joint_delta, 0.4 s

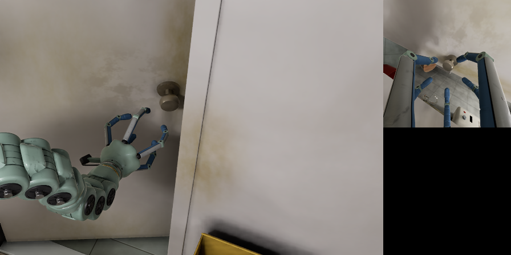R joints 26 28 26 20 127 19 -140, 561 -496 1104, 83 -44 -34, 0 -61 79, 84, tips 0 -49 191, 47 -15 191, 28 39 192, -28 39 191, -45 -15 191. Torso joints 433. Camera -385 -413 2437, 57 -12 -81, -11 -99 8

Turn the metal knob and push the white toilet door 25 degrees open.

R509492518512467502462499i500500500m500500500r500500501l499500500
